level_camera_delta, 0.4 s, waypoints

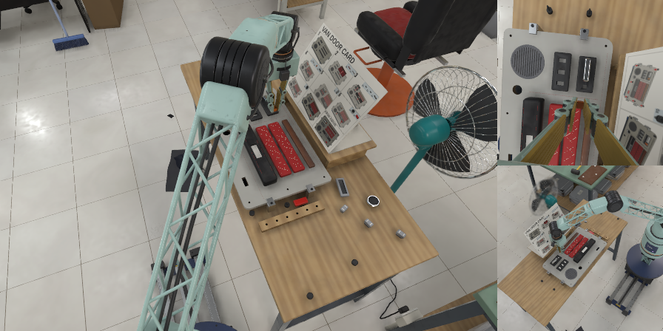R 109 907 926, -1 100 -3, 94 1 33, 17. Base. Camera 1036, 0 82 57, 100 0 0

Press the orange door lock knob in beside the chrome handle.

R495527542503498500490 B500500500
